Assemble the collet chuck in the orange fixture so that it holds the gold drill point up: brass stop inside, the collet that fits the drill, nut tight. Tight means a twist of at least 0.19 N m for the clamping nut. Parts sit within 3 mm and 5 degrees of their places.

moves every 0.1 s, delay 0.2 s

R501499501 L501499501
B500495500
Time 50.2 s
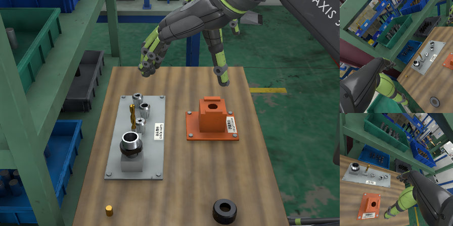C538 R523588449500600500409500540096t515488623i521606624m504606625r487607622l472604602e579563505 L507576378500600499592500460096t515512623i521394624m504394625r487393622l472396602e569556310

B502482500
B503467500
B504455500
B504452499
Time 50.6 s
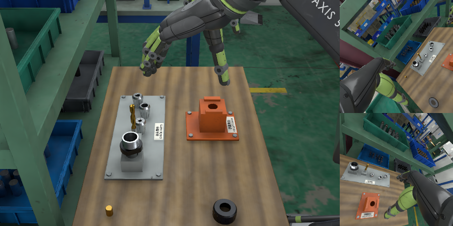C538 R525588452500600501408500540096t515488623i521606624m504606625r487607622l472604602e580563508 L508577381501600500592500460096t515512623i521394624m504394625r487393622l472396602e570556313

B504456500
B502470500
L498501491 B501487500
hold
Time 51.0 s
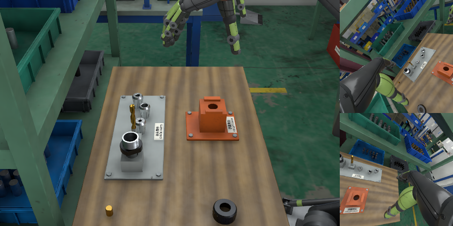C538 R532588475500600500409500541096t515488623i521606624m504606625r487607622l472604602e586563527 L516576404500600498592499460096t515512623i521394624m504394625r487393622l472396602e576556332

hold
hold
hold
hold
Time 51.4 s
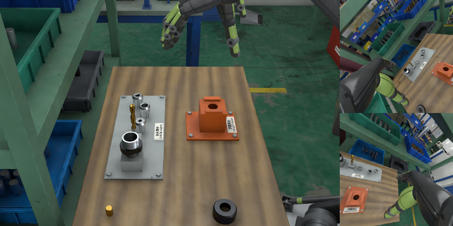C538 R531588473500600501409500540096t515488623i521606624m504606625r487607622l472604602e587563529 L515576401500600500592500460096t515512623i521394624m504394625r487393622l472396602e577557335

hold
hold
hold
hold
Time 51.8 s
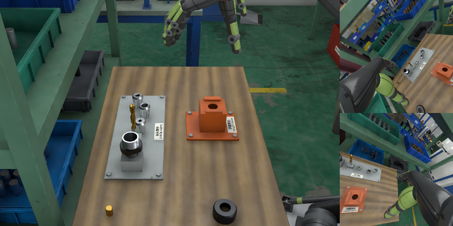C538 R532588475500600500409500541096t515488623i521606624m504606625r487607622l472604602e587563530 L516576403500600499592499460096t515512623i521394624m504394625r487393622l472396602e577556335

hold
Lr500501500
Li501500500m501500500r500518501l500505503
Li502500500r501547490l503533506
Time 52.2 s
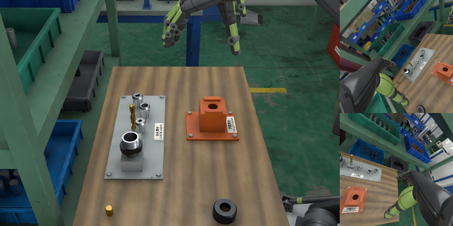C538 R532588474500600501409500541096t515488623i521606624m504606625r487607622l472604602e587563530 L515576403500600500592500460096t515512623i521394624m504394625r487393622l472396602e577556335

Li502500500m502500500r502562461l507560489
Lr502544450l507557460
Lr501517458l502529455
Lr501502480
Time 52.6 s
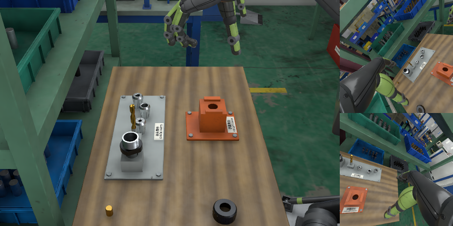C538 R532588474500600500409500541096t515488623i521606624m504606625r487607622l472604602e587563530 L515576403500600499592499460096t515512623i523395624m506394625r489453597l477445601e577556335

Ll500499489
hold
Rr500499500 Lr500500499l501500498
Ri501500500m501500500r500482501l500495503 Ll501500499
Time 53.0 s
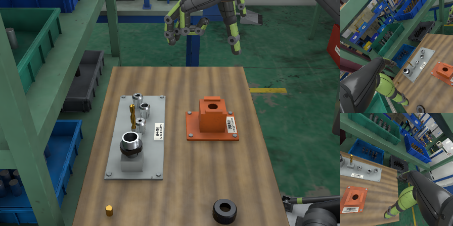C538 R532588474500600500409500541096t515488623i521606624m504606625r487607622l472604602e587563530 L516576403500600499592500460096t515512623i523394624m506394625r490460567l478461562e577556335

Ri502500500r501452490l503467506
Ri502500500m502500500r502438461l507440489
Rr502457449l507443460
Rr501483462l502471455
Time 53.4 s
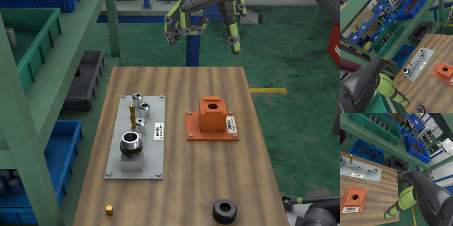C538 R532588474500600500409500541096t515488623i522605624m505606625r488571618l474582609e587563530 L515576403500600499592500460096t515512623i523394624m506394625r490460566l479461560e577556335

Rr501498481
Rl500501489
Rr500500495l501500495 L501499501t500499500m500501500
Rl501500497 L498503501500501500500
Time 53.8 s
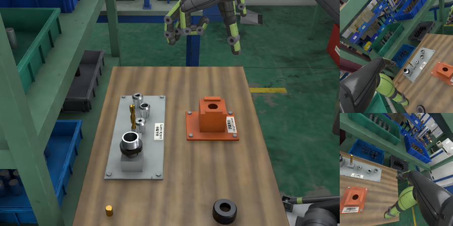C538 R532588474500600500409500541096t515488623i523606624m506606625r490540569l478539563e587563530 L516576403500600499592500460096t515512623i523394624m506394625r490460566l479461560e577556335

Rr500500499 L494508502500503500500t500496501i501503501m500504500
L486518504500506500500t500497501
L479527506500509500500t500494501i500507501m500504500
L473534506500510500500t500496501i500502501m500501500
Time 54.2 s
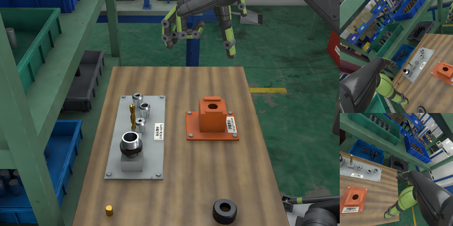C538 R532588474500600500409500541096t515488623i523606624m506606625r490540566l479539560e587563530 L513579403500600500590500457096t515510624i524396625m506396625r490460566l479461560e576557335

L470538507500512501500t500490502i500504501m500504500r500500498l500500498
L468540507500513501500t500495500i500504500m500505500r500501500l500500499
L469539507501512501500t500497499i500508499m500509500r500500501
L469539508501512501500t500500499i500503498m500505500r500500501l500500501
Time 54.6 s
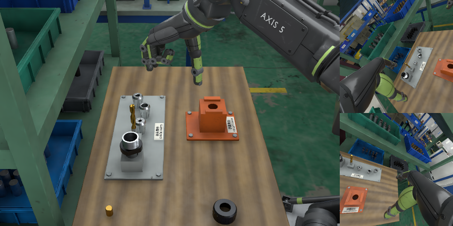C538 R532588474500600501409500541096t515488623i523606624m506606625r490540566l479539560e587563530 L501595406501600499582499442086t515502625i524402627m506400625r490460565l479461559e568563335

L469539508500513501500t500497500i500502498m500505500
L469539507500513501500t500495500i500501499m500505500
L470539507501512501500i500504500m500505500
L477538505501509501500t500496500i500504500m500505500
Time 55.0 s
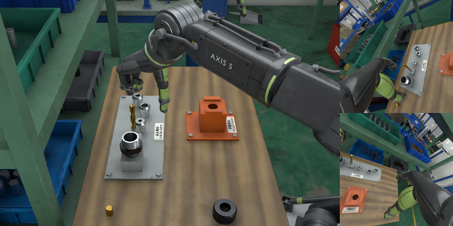C538 R532588474500600501409500541096t515488623i523606624m506606625r490540566l479539560e587563530 L487613409501600499569499428076t515499625i524408626m506408625r490460566l478461560e558568338

L485535504501506501500t500496500i500505500m500504500
L493526502t500495500i500502500m500502500
L499516501500501501500t500487500i500505500m500506500r500500497l501499498
L502507501t500498500i500501500m500502500r500500499l501500500
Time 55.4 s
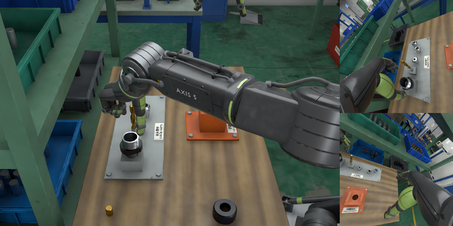C538 R532588474500600500409500541096t515488623i523606624m506606625r490540566l479539560e587563530 L478630411501600500560500420065t515493625i524413626m506414625r490460566l478461560e549573343

L501501501t500502500m501500500r500500501
Lm500498500l500500501
Lr500500501
Lm500499500
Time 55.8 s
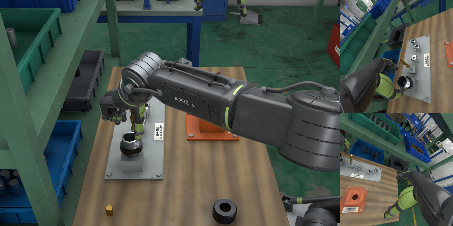C538 R532588474500600500409500540096t515488623i523606624m506606625r490540566l479539560e587563530 L477633411500600500559500420059t515490625i524415626m506416625r490460566l479461560e548575343

hold
L502497501
L503497501
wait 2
L501502500
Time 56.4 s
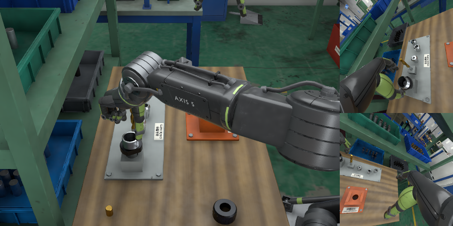C538 R532588474500600500409500541096t515488623i523606624m506606625r490540566l479539560e587563530 L477632411500600500560500420061t515491625i524415626m506415625r490460566l479461560e548575343

L502507500
L502513499t500495500i500502500m500503500r500500499l500500499
L502517499t500498500i500503500l500501500
L502516499t500494500i500503500m500503500l500500499
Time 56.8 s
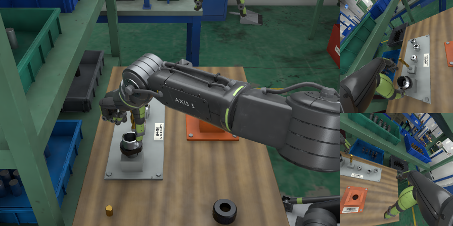C538 R532588474500600500409500541096t515488623i523606624m506606625r490540566l479539560e587563530 L478634411500600500560500420061t515491625i524415626m506415625r490460566l479461560e548575343

L501510500t500501500i501500500m500501500l500500501
L501504501t500501500i500501500r500500501
hold
hold
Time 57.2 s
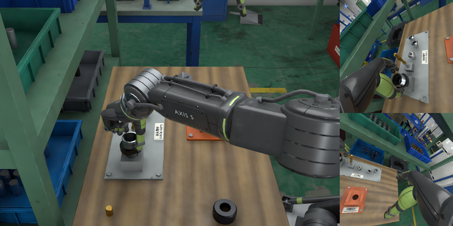C538 R532588474500600500409500541096t515488623i523606624m506606625r490540566l479539560e587563530 L478641410500600500559500420054t515487625i524418626m506418625r490460565l478461559e547578343

Lt500495500i500506500m500506500
Lt500489500i500512500m500512500
Lt500488500i500512500m500512500
Lt500489500i500513500m500512500
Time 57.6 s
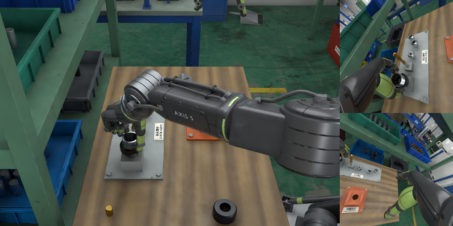C538 R532588474500600500409500541096t515488623i523606624m506606625r490540566l479539560e587563530 L478641410500600500559500420050t515486625i524421626m506421625r490460566l478461560e547578343

Lt500500499i500503500m500502500
Lt501491497i499503498m500503498r500500498l501500498
Lt502480494i499507497m500506496r500500497l501500497
Lt502474493i499510497m499510496r500500497
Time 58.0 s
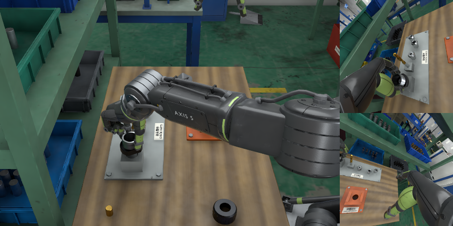C538 R532588474500600500409500541096t515488623i523606624m506606625r490540566l479539560e587563530 L478641411500600500560500420035t515481625i524431626m506430626r490460566l478461560e547578343

Lt502476494i499511497r500500497l501500497
Lt501476494i498513497m500512496r500500497
Lm500512496r500500497l501500498
Lr500500497l500500498
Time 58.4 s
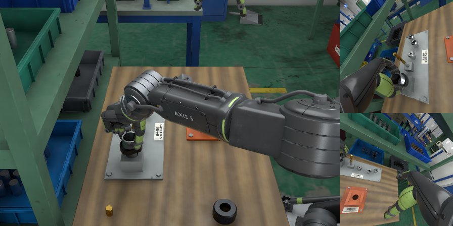C538 R532588474500600500409500541096t515488623i523606624m506606625r490540566l479539560e587563530 L478641410500600500560500420032t515477624i524430625m506430625r490460562l479461556e547578343

Ll500500498
Lt502475493r500499497l500500498
hold
L501497500l500499498
L501492500
L501484501r499499499
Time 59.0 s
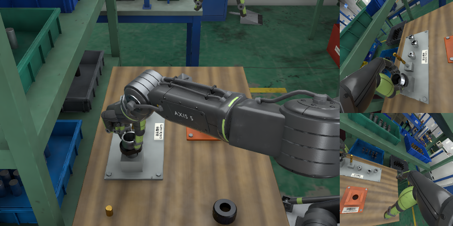C538 R532588474500600500409500541096t515488623i523606624m506606625r490540566l479539560e587563530 L478641410500600500560500420032t515478624i524431625m506430625r491460558l479461553e547578343

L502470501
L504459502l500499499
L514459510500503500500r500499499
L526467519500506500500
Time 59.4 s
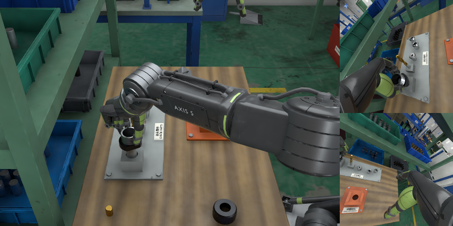C538 R531588474500600500409500541096t515488623i523606624m506606625r490540566l479539560e587563530 L478636410500600500560500420032t515478624i524431625m506430625r490459557l479460552e548576342

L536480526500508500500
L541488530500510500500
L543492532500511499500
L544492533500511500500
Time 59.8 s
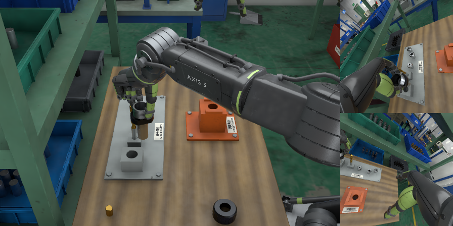C538 R532588474500600500409500541096t515488623i523606624m506606625r490540566l479539560e587563530 L487622417500600500553500415032t515478624i524431625m506430625r490458556l478459551e551571342

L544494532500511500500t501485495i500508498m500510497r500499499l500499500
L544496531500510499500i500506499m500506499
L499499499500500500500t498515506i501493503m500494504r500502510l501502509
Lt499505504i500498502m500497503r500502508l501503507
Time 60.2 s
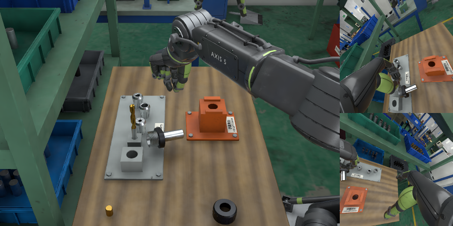C538 R532588474500600500409500541096t515488623i523606624m506606625r490540566l479539560e587563530 L506619431499600500538500408000t517454618i522443622m506442621r490458556l478459551e552567344

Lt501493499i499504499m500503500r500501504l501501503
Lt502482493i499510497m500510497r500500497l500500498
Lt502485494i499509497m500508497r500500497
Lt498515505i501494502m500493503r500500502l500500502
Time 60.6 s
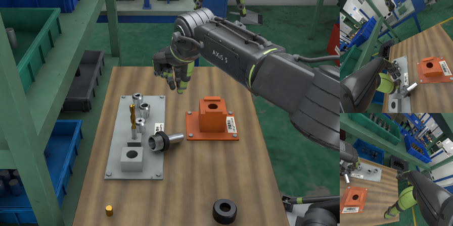C538 R531588474500600501409500540096t515488623i523606624m506606625r490540566l479539560e587563529 L505620431499600500538500408001t516459621i523442624m506442623r490460563l479461557e552567344

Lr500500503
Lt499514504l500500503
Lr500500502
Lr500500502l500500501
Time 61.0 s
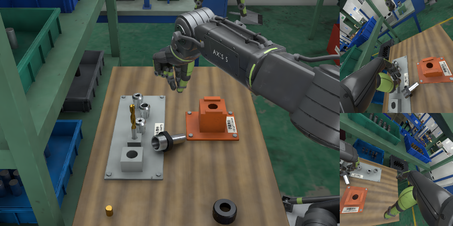C538 R532588474500600500409500541096t515488623i523606624m506606625r490540566l479539560e587563530 L505619431499600500538500408007t515463623i523441625m506441624r490460563l479461557e552567344

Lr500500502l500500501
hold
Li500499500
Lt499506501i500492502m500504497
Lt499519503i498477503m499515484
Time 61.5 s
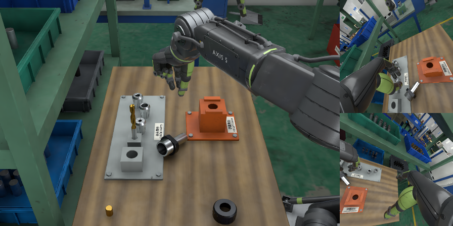C538 R532588474500600500409500541096t515488623i523606624m506606625r490540566l479539560e587563530 L505620431499600500538500408014t515468624i523438625m506439625r490460566l478461559e552567344

Lt500530501i497469501m499519465
Lt501533498i494468497m501512458
Lt501527496i495478495m501502468
Li495488497m501499485
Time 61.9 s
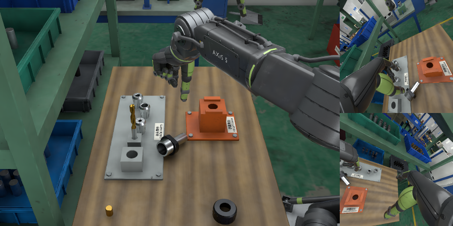C538 R532588474500600500409500541096t515488623i523606624m506606625r490540566l479539560e587563530 L505620431499600500538500408041t515491627i521411628m505457598r490460566l478461559e552567344

hold
Lm500500498
hold
hold
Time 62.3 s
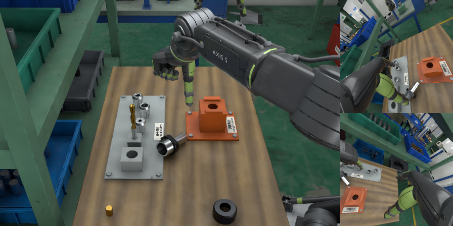C538 R532588474500600500409500541096t515488623i523606624m506606625r490540566l479539560e587563530 L505620431499600500538500408071t515512623i515394624m506457574r490460566l478461559e552567344

hold
L499505497502497499500t500497501i500503501
L497511493505493498500t500491502i500509502
L494519489508490497500t500489503i500511503
L491524486511488497500t500494501i500507501
L490528484512486496500t500491500i500504500
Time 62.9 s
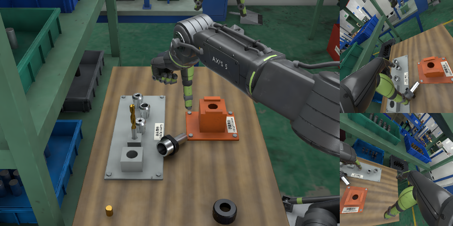C538 R532588474500600500409500541096t515488623i523606624m506606625r490540566l479539560e587563530 L504622430501600504543503410066t515509624i515398625m506456574r490460566l478461559e553569342

L490528484512486496500i500507499
L490527485512486496500t499492499i499509499
L492527486511487496500t499492499i499510499
L495522491507491498500t500498500i500503500
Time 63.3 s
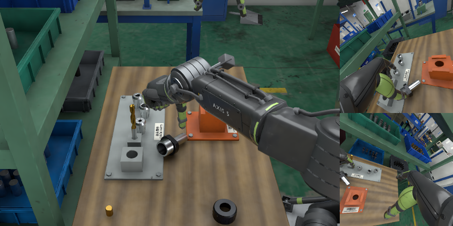C538 R532588474500600500409500541096t515488623i523606624m506606625r490540566l479539560e587563530 L500634424504598521560515422050t516497625i515408626m506456574r490460566l478461559e555581334

L498517496503496499500t501488500i501512500m500500498r500500498l501500498
L500508500t500498500i500503500m500500501r499500500l501500500
Lt500490499i501511499m500500499r500500499l501500499
Lt500503500i500495500m500500501r500500501l500500501
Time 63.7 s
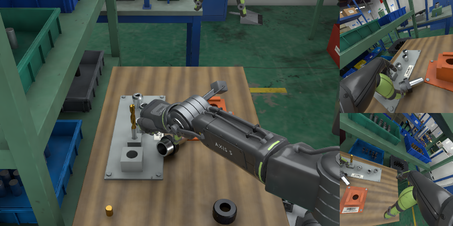C538 R532588474500600500409500541096t515488623i523606624m506606625r490540566l479539560e587563530 L497644420505594533571520433038t515490625i515418625m506456574r490460565l478461559e558589330

L502498500t500503500i500495500r500500501
hold
L501499500
L501503500
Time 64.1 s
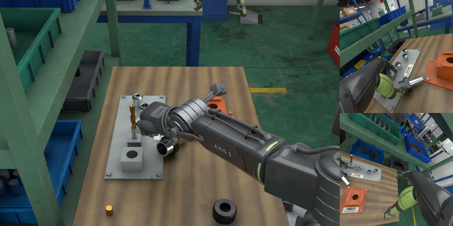C538 R532588474500600500409500541096t515488623i523606624m506606625r490540566l479539560e587563530 L497645420505594533571520433034t515487625i515420625m506456574r490460565l479461559e558589330

L501507500t500499500
L501511500i500501500
L501515500t500498500
L501516500500500501500t500494500i500505500m500500499r500500499l500500499
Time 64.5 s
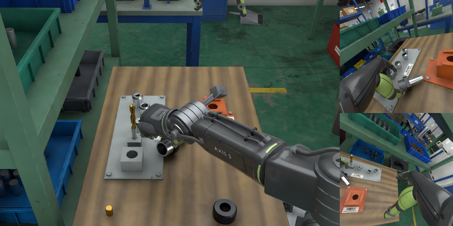C538 R532588474500600500409500541096t515488623i523606624m506606625r490540566l479539560e587563530 L497647420505594533571520433036t515489625i515418625m506456574r490460566l479461559e557590330

L501515500t499500500i500501500m500500501r500500501l500501500
L502512500t500496500i500505500m500500499r500500499l501500500
L502509500t500501500i500499500m500500501r500500501l500500501
L501504501t500501500
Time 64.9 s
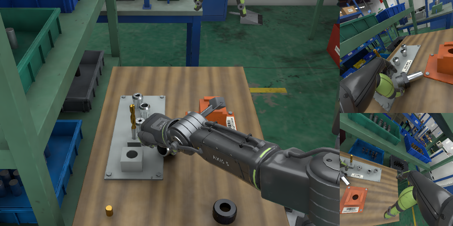C538 R532588474500600500409500541096t515488623i523606624m506606625r490540566l479539560e587563530 L497654420504594533571521432031t515485625i515421625m506456574r490460566l478461559e556590331

Li500498500
hold
Lt500494500i500506500
Lt500488500i500512500l501500500
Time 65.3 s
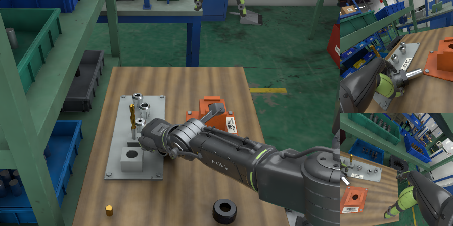C538 R532588474500600500409500541096t515488623i523606624m506606625r490540566l479539560e587563530 L497656420504594533571521432032t515486625i515420625m506457575r490460566l478461560e555590331

Lt500488500i500512500
Li500512500
Lt501494499i501505499m500500499r500500499
Lt502481495i503517495m500500497r500500497l500500498
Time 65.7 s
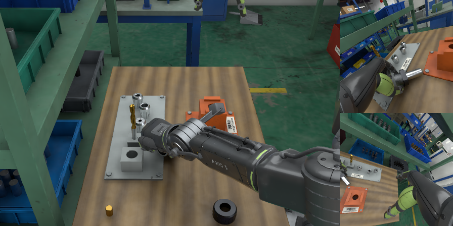C538 R532588474500600500409500541096t515488623i523606624m506606625r490540566l479539560e587563530 L497656419504594533571521432021t515479625i515429626m506457575r490460567l479461560e555590331

Lt503469489i504528489l500500497
Lt503465487i504532487m500500497r500500497l501500497
Lt503464487i505533487m500500497r500500497l501499497
Lt503465488m500500497r500500497
Lt506466488i498534486m500500497r500500497l500500498
